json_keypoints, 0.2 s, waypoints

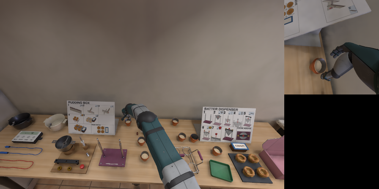R 801 159 110, 8 -19 -98, 89 46 -1, 72, tips 15 3 125, 21 90 125, 4 90 125. Base. Head -10 37. Camera 26 158 947, 78 -14 -60, -17 -99 0
{"arm": {"points": [791.4, 180.9, 227.8, 760.2, 137.5, 110.8, 842.3, 179.6, 109.7], "thumb": [15.1, 3.3, 124.5], "index": [21.1, 90.5, 125.3], "middle": [4.1, 90.5, 125.3]}, "base": [0.0, 0.0, 0.000], "head": [-0.173, 0.649]}

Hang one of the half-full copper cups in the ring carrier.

{"arm": {"points": [792.2, 181.1, 225.0, 762.1, 138.1, 107.7, 843.8, 180.3, 107.3], "thumb": [15.2, 3.5, 123.9], "index": [21.1, 90.7, 125.1], "middle": [4.1, 90.6, 125.4]}, "base": [0.1, 0.0, 0.001]}
